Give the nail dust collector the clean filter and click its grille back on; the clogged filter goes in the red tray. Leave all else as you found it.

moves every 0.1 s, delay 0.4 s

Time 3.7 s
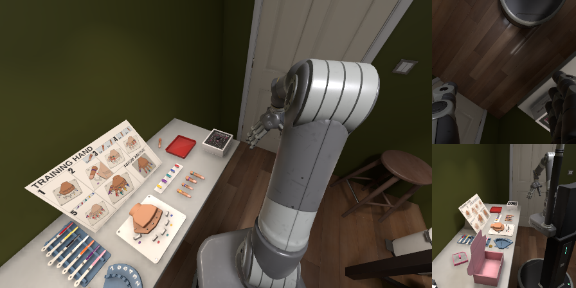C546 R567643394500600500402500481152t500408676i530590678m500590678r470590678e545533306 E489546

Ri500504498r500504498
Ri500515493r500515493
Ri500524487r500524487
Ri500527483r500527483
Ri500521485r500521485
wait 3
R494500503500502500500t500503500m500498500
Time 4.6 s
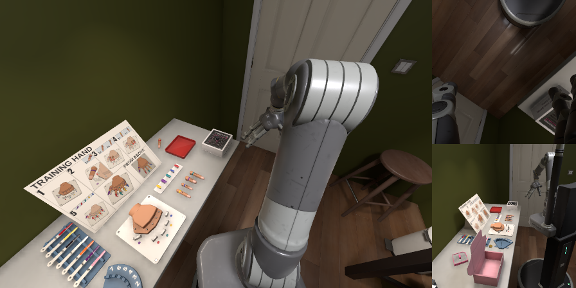C546 R567643394500600500402500481152t500407676i530617664m500590678r470617664e545533306 E489546

R486500508500505500500t500511500m500489500
R476500513500507500500t500512500m500488500
R469500517500509500500t500510499m500490499
R466501518500511500500t500508499m500490499
R465502519500511500500t500507500m500489500
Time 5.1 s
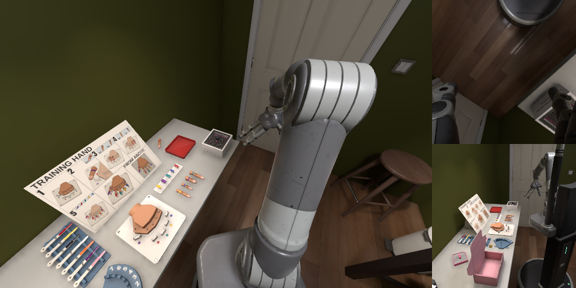C546 R565643395500600500401500483152t500409676i530625657m500588678r470625657e544534307 E489546

R465502519500511500500t500507500m500488500
R465502519500511500500t500507500m500488500
R465502519501511500500t500507500m500488500
R466503520501511500500t500508500m500488500
R466503520500511501500t500508499m500488500
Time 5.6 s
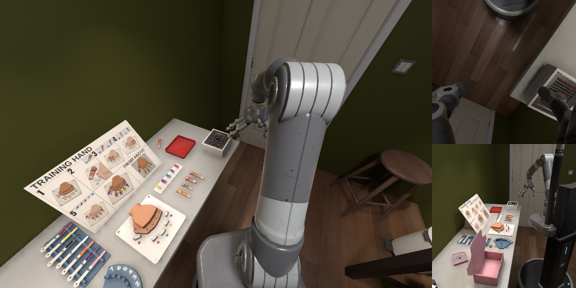C546 R547644404500600500400500503121t500424676i530625657m500569678r470625657e540536313 E489546

R465504519500511501500t500509500m500488500
R465505519501511500500t500509500m500488500
R465506518501510500500t500510500m500488500
R467509518500510500500t500510500m500488500
R470511517500510501500t500510500m500488500
